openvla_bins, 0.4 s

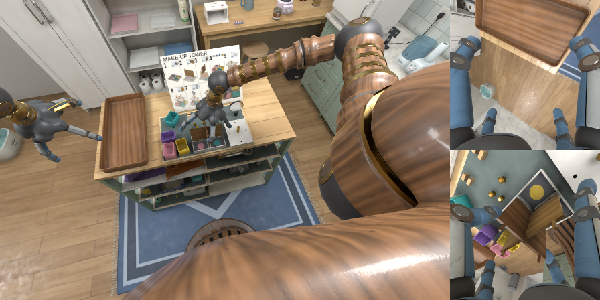R -92 -110 907, -25 47 85, 24 88 -41, 116, tips 0 -69 179, 124 0 174, 0 67 178, -116 0 177. L -585 -73 692, -19 13 97, 96 25 15, 195, tips 0 110 179, 110 0 179, 0 -110 179, -110 0 179. Camera 1729, -1 -48 -88

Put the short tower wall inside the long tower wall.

128 132 133 126 128 128 132 128 128 128 128 128 128 128 128 128 128 128 128 128 128 128 128 128 128 255 128 128 128 128 128 128 128 128 128 128 128 128
